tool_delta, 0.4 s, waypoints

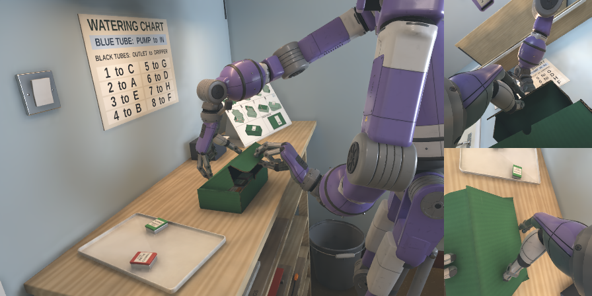R -32 336 918, 46 87 18, -81 50 -32, 96, tips 15 -13 123, 24 106 124, 7 106 125, -10 41 66. L 73 304 860, -90 6 43, 6 100 -3, 6, tips 14 -33 124, 24 -54 126, 6 -54 125, -10 -43 56. Base. Camera 1241, -3 30 95, 99 11 0

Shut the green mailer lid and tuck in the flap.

R500500500500500500500t501502501i501498501m500501500r500500500 L499501502499500500527t496528500i500499500m500499500r500500500 B500500500
